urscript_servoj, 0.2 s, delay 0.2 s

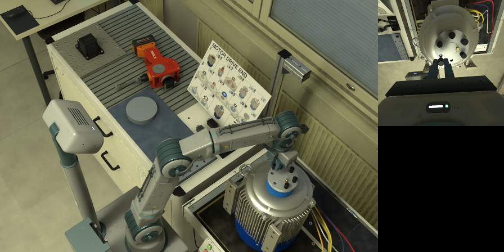R joints 15 12 -11 75 2 93 -24, 486 -185 462, 0 -1 -100, -2 -100 1, 14. Torso joints 597. Base. Camera -273 -620 1798, 38 45 -81, 78 -63 2
servoj([0.2567, 0.2128, -0.1905, 1.3139, 0.0323, 1.6166, -0.4204])
rq_move(222)
set_torso([0.597])
set_base([0.000, 0.000, 0.0000])

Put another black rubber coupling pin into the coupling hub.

servoj([0.2558, 0.2102, -0.1901, 1.3382, 0.0318, 1.5949, -0.4198])
rq_move(254)
set_base([0.000, 0.000, 0.0003])
